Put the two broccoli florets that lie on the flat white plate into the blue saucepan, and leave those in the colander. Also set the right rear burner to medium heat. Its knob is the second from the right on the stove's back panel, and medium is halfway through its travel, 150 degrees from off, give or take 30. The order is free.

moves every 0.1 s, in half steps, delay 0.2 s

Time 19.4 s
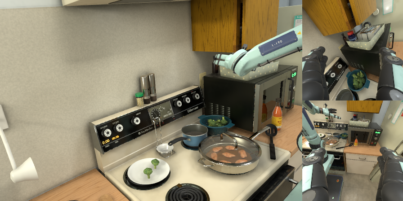C519 R768556432436535569573501568152t500408677i515590678m485590678e745521328 L599558531524520595591530471152t500592677i515409678m485409678e655515423

hold
L490508495498494498500t500496500i500504500m500504500
L477520488497486494500t500493500i500508500m500508500
L465530483495478490500t500490500i500510500m500510500
L456538478493472487500t500490500i500510500m500510500
L448544476493470487500t500491500i500510500m500510500
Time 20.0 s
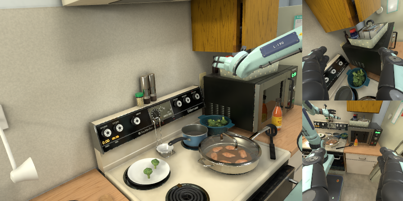C519 R768556432436535569573501568152t500408677i515590678m485590678e745521328 L594562529516522596595525479145t500585677i515418678m485418678e657515424

L446546473491468487500t500493500i500510500m500510500e524502528
L444546473491466485500t500494500i500510500m500510500
L446546473491466485500t500494500i500511500m500511500e513502513
L446546473491466487500t500493500i500511500m500511500e506502502
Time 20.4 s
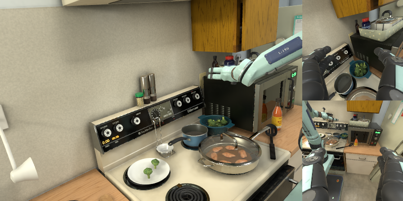C519 R768556432436535569573501568152t500408677i515590678m485590678e745521328 L582572523495526596599514501122t500574677i515430678m485430678e661516429

L446544473491466487500t500493500i500511500m500511500e502500498
L446544475489466485500t500492500i500511500m500511500e500500502
L446546475489466485500t500492500i500511500m500511500e494500501
L446546475491466487500t500491500i500511500m500511500e493500507
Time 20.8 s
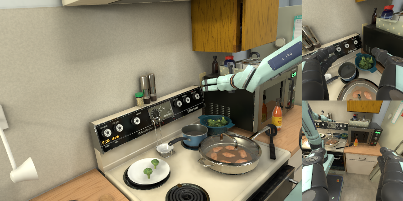C519 R768556432436535569573501568152t500408677i515590678m485590678e745521328 L570582518475534591597504525100t500566677i515443678m485443678e661515430

L446544475491466487500t500491500i500512500m500512500e493498515
L446544475491466485500t500491500i500511500m500511500e487498513
L444546475491466485500t500491500i500505500m500505500e482496519
L444546475491466487500t500491500i500504500m500504500e478496520
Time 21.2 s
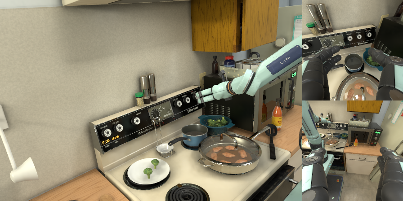C519 R768556432436535569573501568152t500408677i515590678m485590678e745521328 L557592512459543580588496548075t500555677i515457678m485457678e657515432

L444544477489466487500t500490500e472496518
L446544477489466485500t500499500i500501500m500501500e470496526
L444544477491466485500t500494499i500507499m500507499e469498537
L442544477491466487500t500498500i500501500m500501500e464500541
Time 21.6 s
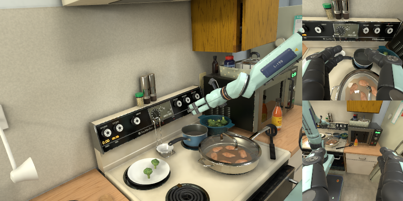C519 R768556432436535569573501568152t500408677i515590678m485590678e745521328 L545603506446554565573491568062t500545677i515460678m485460678e651514437

L444544477491466487500t500499500i500501500m500501500
L444542477491466487500t500497500i500498500m500498500
L444544477491466485500
L455534484493472489500
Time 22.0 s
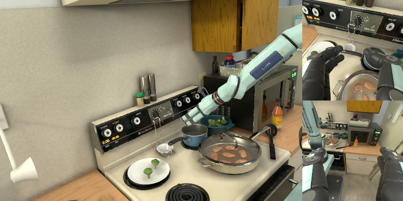C519 R768556432436535569573501568152t500408677i515590678m485590678e745521328 L532613500438564546552489585058t500543677i515463678m485463678e642514446

L473518492494484496500
L484508495496490498500
L488508495498492496500
L486510495498494496500
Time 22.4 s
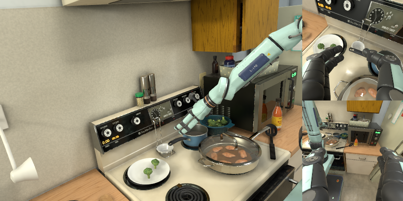C519 R768556432436535569573501568152t500408677i515590678m485590678e745521328 L525619497436569534538490592056t500540677i515462678m485462678e634515449

L486510495498494498500
L486508495498492498500e480502494
L486506495498492498500e473500482
L486508495498492498500e472500480
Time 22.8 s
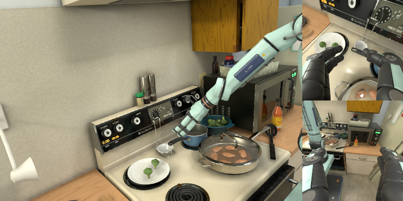C519 R768556432436535569573501568152t500408677i515590678m485590678e745521328 L522621496436571530533490594056t500540677i515462678m485462678e630515448

L481514492498490496500e467504487
L475520490497486494500e462506501
L471526488495482492500e462510517
L467526487495482492500e465512531
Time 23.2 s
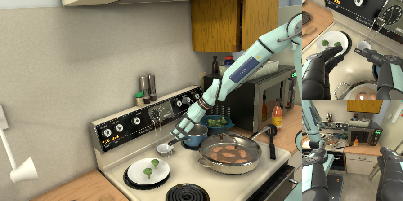C519 R768556432436535569573501568152t500408677i515590678m485590678e745521328 L518624494436573524525491596056t500540677i515462678m485462678e622516445

L465528487495480492500
L461528485495478490500
L463528485495478490500
L475518492497486494500
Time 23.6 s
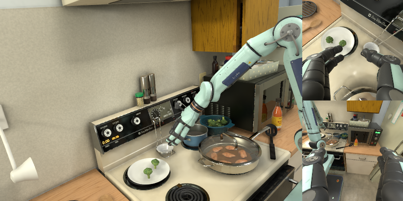C519 R768556432436535569573501568152t500408677i515590678m485590678e745521328 L510630491439579511510494599056t500540677i515462678m485462678e614519453

L486508495498494498500
L492504495498496500500
L494504498498496500500
L494506499500496498500
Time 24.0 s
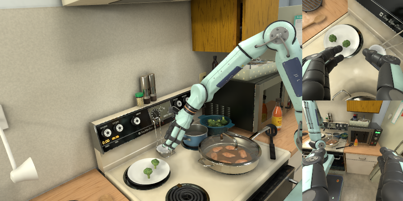C519 R768556432436535569573501568152t500408677i515590678m485590678e745521328 L506633489441581505502496600056t500540677i515462678m485462678e612522460

L492504497500496498500
L492504495498496500500
L492506495498496500500
L494506498500496498500
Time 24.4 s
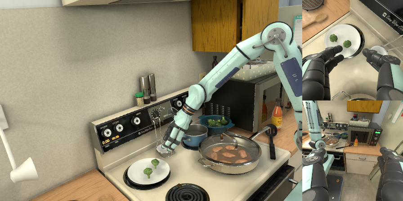C519 R768556432436535569573501568152t500408677i515590678m485590678e745521328 L505634488442581503499496600056t500540677i515462678m485462678e611523463

L494504498500496498500
L492504497498496498500
L492504497
L494504499498496498500
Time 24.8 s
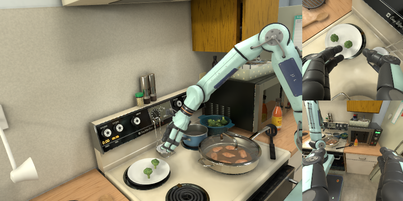C519 R768556432436535569573501568152t500408677i515590678m485590678e745521328 L503636488443582500496497600056t500540677i515462678m485462678e610524466

L494504498e490504499
L492506495500496498500e486504497
L488508495500494498500e484506499
L483514493498492496500e475512506
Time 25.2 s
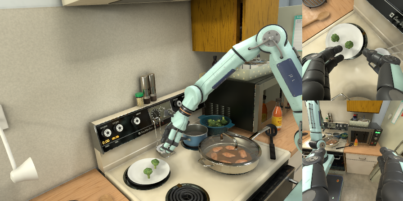C519 R768556432436535569573501568152t500408677i515590678m485590678e745521328 L502637487444583498494498600056t500540677i515462678m485462678e609525467

L477518490497488494500e467516509
L477518490497488494500e467516509
hold
L496502500500498500500
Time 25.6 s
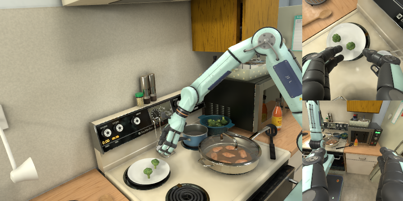C519 R768556432436535569573501568152t500408677i515590678m485590678e745521328 L499640486447585493487500599056t500540677i515462678m485462678e603528468

hold
hold
hold
L494516498
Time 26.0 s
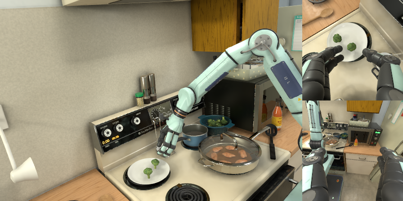C519 R768556432436535569573501568152t500408677i515590678m485590678e745521328 L498640486447585493486500599056t500540677i515462678m485462678e603528468

L488530497
L482542496
L478544498
L478540496e465522509
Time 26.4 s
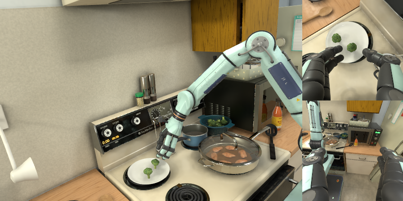C519 R768556432436535569573501568152t500408677i515590678m485590678e745521328 L496646485447585493486500599056t500540677i515462678m485462678e599531471

L480534496e470520503
L484526497
L490518501
L494508499
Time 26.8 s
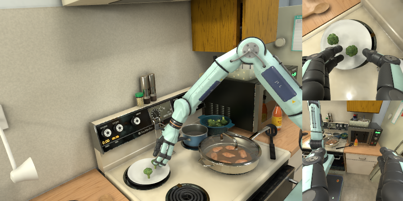C519 R768556432436535569573501568152t500408677i515590678m485590678e745521328 L491653485447585493486500599056t500540677i515462678m485462678e593536473

hold
hold
Lt500498500i500502500m500502500
Lt500494500i500505500m500505500
Lt500491500i500509500m500509500
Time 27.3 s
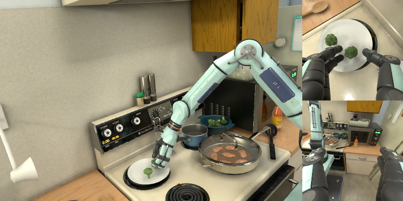C519 R768556432436535569573501568152t500408677i515590678m485590678e745521328 L491654485447585493486500599056t500540677i515462678m485462678e592536473

Lt500489500i500511500m500511500
Lt500489500i500511500m500511500
Lt500489500i500511500m500511500
Lt500498500i500501500m500502500
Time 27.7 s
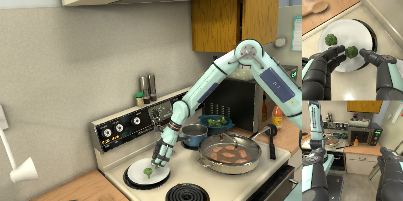C519 R768556432436535569573501568152t500408677i515590678m485590678e745521328 L491654485447585493486500599033t500528677i515473678m485473678e592536473

Lt500496498i500502499m500501499
Li500503498
Lt500493498i500506498m500504499
Lt500495499
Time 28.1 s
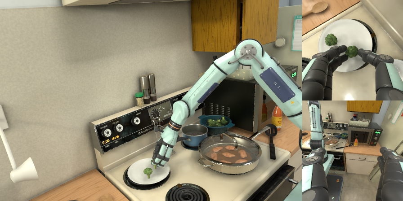C519 R768556432436535569573501568152t500408677i515590678m485590678e745521328 L491654485447585493486500599026t500524676i515475678m485476678e592536473

Lm500505499
hold
L500498500i500503500
L502484500500500502500
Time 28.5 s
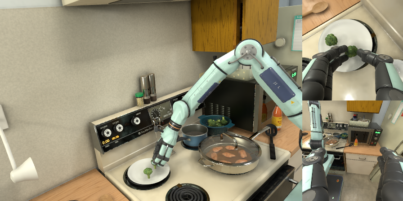C519 R768556432436535569573501568152t500408677i515590678m485590678e745521328 L491654485447585493486500599024t500523676i515477677m485477678e592536473

L504466502500500504500t500497499i500502500m500503499
L507444507499500508500m500501500
L511426511499500510500t500499500i500501500m500501500
L521418518499502510500t500502501i500500501m500499501
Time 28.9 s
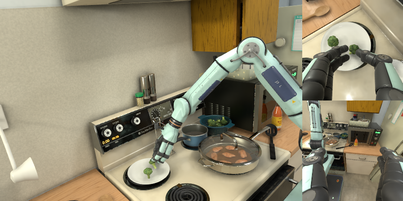C519 R768556432436535569573501568152t500408677i515590678m485590678e745521328 L492647485444583493486500599018t500520675i515479677m485480677e596533472

L517446515t500499501i500503501m500502501
L507482507498500502500i500501500m500501500
Lt500501501m500499500
Lt500501500i500501500m500499500
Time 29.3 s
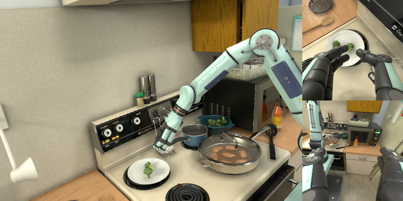C519 R768556432436535569573501568152t500408677i515590678m485590678e745521328 L495636488440580492487500599017t500520676i515481678m485481678e604528469

Lt500498499i500503499m500502499
Lt500499500i500501500m500501500
Lt500499500
Lt500496499i500502500m500502500
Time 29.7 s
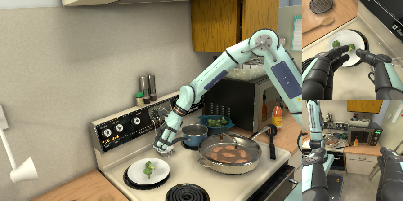C519 R768556432436535569573501568152t500408677i515590678m485590678e745521328 L494636488440580492487500599015t500519676i515482677m485481677e603528469

Li500503499
Lt500501501i500499501m500500501
Lt500503501i500498501m500500501
L498504500498504500500t500507501i500494501m500496501
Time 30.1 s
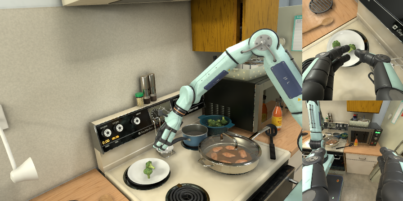C519 R768556432436535569573501568152t500408677i515590678m485590678e745521328 L494636488440580492487500599011t500517676i515484677m485482678e603528469

L496512498496510498500t500508500i500492500m500493500
L493524493494516498500t500510500i500490500m500490500
L489532491492520495500t500511500i500489500m500489500
L487534491492522495500t500510500i500490500m500490500
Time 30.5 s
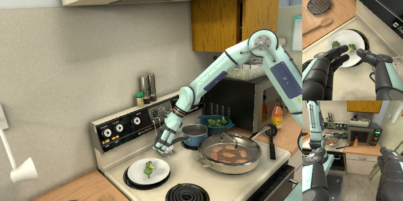C519 R768556432436535569573501568152t500408677i515590678m485590678e745521328 L494639488441580494494503600028t500526676i515476678m485476678e602529469

L489532493492524495500t500506500
L491528493492520495500
L492520495494516498500
L496514498496510498500
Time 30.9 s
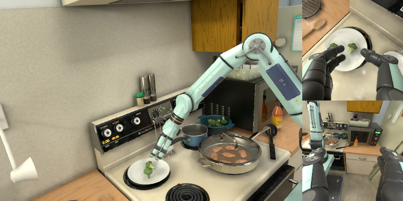C519 R768556432436535569573501568152t500408677i515590678m485590678e745521328 L491646486443582498510509599046t500535677i515466678m485466678e596532469

hold
hold
hold
hold
hold
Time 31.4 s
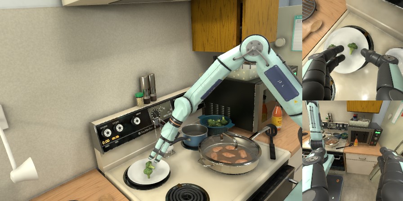C519 R768556432436535569573501568152t500408677i515590678m485590678e745521328 L490648486444583499515511598047t500535677i515466678m485466678e595532469

L490516501
L480532502
L474540502
L474538502
L480530500
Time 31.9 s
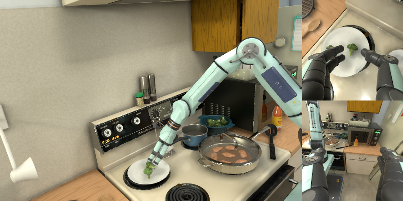C519 R768556432436535569573501568152t500408677i515590678m485590678e745521328 L487653486444583499515511598047t500535677i515466678m485466678e590536471

L486520499e478514496
L492510499e487506493
Le496502498
hold
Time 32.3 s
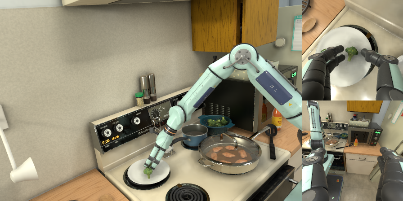C519 R768556432436535569573501568152t500408677i515590678m485590678e745521328 L483658486444583499515511598047t500535677i515466678m485466678e585540471

Lt500498500i500502500m500502500
Lt500495500i500505500m500506500
Lt500492500i500509500m500509500
Lt500490500i500511500m500511500
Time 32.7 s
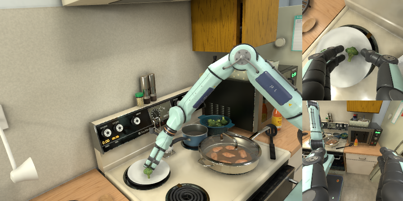C519 R768556432436535569573501568152t500408677i515590678m485590678e745521328 L483658486444583499515511598043t500533677i515468678m485468678e585540471

Lt500489500i500511500m500511500
Lt500497499i500502499m500503499
Lt500495498i500503498m500504498
Lm500504498
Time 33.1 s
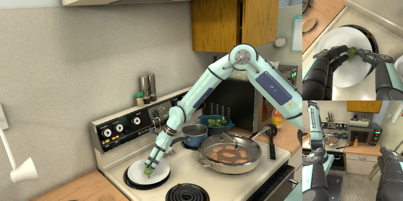C519 R768556432436535569573501568152t500408677i515590678m485590678e745521328 L483658486444583499515511598025t500525677i515477679m485477679e585540471

Lt500494498i500504499m500505498
Lm500505499
hold
Lt500495499
hold
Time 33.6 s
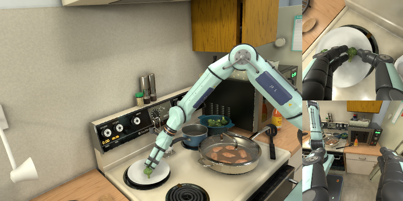C519 R768556432436535569573501568152t500408677i515590678m485590678e745521328 L483658486444583499515511598024t500524676i515478677m485477678e585540471

L500498500
L502482502502498502500
L504462502506496504500
L508436505507492507500i500502500
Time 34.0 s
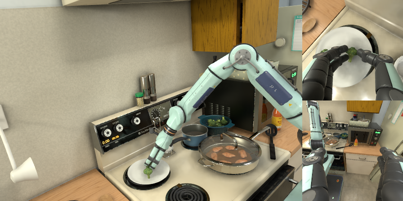C519 R768556432436535569573501568152t500408677i515590678m485590678e745521328 L483657486444583499514511598021t500522676i515479677m485479678e586539471

L509416507507488507500t500498500i500502500m500502500
L519410518509490507500t500502501i500498501m500499501
L517442513506494504500m500498501
L508480505t500499500i500501500m500501500
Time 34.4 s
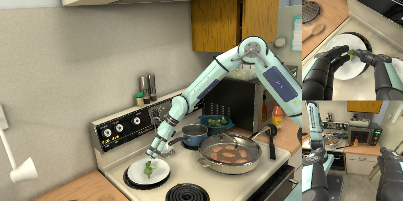C519 R768556432436535569573501568152t500408677i515590678m485590678e745521328 L486640488439579501507505600015t500519675i515481677m485482677e596531468

Lt500500501i500501501m500500501
L498502500i500499500m500501500
L502510498498500498500t500503500i500497500m500498500
L504524496497498494500t500508500i500492500m500492500
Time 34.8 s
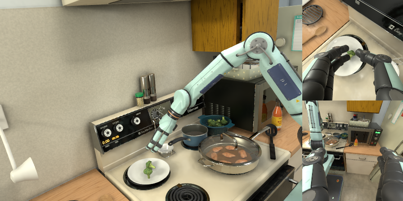C519 R768556432436535569573501568152t500408677i515590678m485590678e745521328 L487638489439579500506504600017t500520676i515480678m485481678e598530467

L504538494495496490500t500513500i500488500m500486500
L505544492495496488500t500512500i500489500m500487500
L505540492495498488500
L505532492495498490500
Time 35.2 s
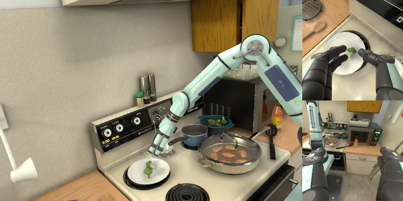C519 R768556432436535569573501568152t500408677i515590678m485590678e745521328 L488645488445583496504507600039t500532677i515470678m485470678e594533469

L502520496
hold
hold
hold
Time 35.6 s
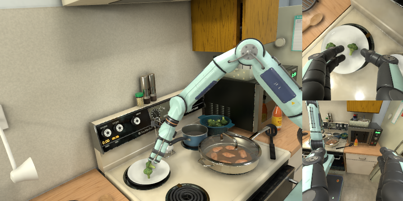C519 R768556432436535569573501568152t500408677i515590678m485590678e745521328 L489650487449586494504509600046t500535676i515467678m485467678e591535469

L500500500500500498500
hold
hold
hold
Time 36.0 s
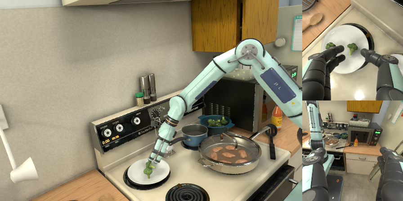C519 R768556432436535569573501568152t500408677i515590678m485590678e745521328 L489650487449586494504509600046t500535676i515467678m485467678e591535469

L494516499
L488532501
L482538500
L480534498
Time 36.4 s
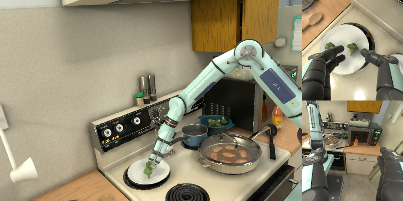C519 R768556432436535569573501568152t500408677i515590678m485590678e745521328 L487653487449586494504509600046t500535676i515467678m485467678e588537470

L482526496
L488520497
L494510499
hold
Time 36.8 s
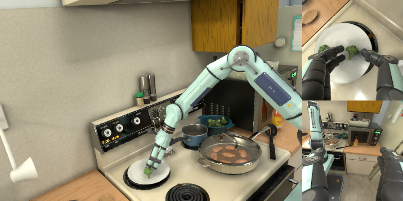C519 R768556432436535569573501568152t500408677i515590678m485590678e745521328 L484659486449586494504509600045t500534676i515467678m485467678e584541471

Lt500502501
Lt500501501i500501500m500501500
Lt500497501i500504500m500505500
L500506500t500494501i500508500m500508500
Lt500491500i500510500m500511500
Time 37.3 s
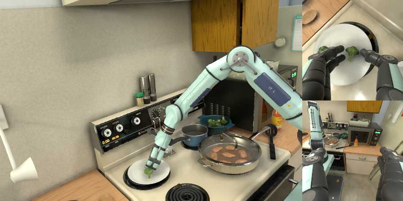C519 R768556432436535569573501568152t500408677i515590678m485590678e745521328 L484659486449586495504509600042t500532676i515468678m485468678e583541471

Lt500490500i500511500m500511500
Lt500499500i500500499m500499500
Lt500497498i500502498m500499499
Li500503498
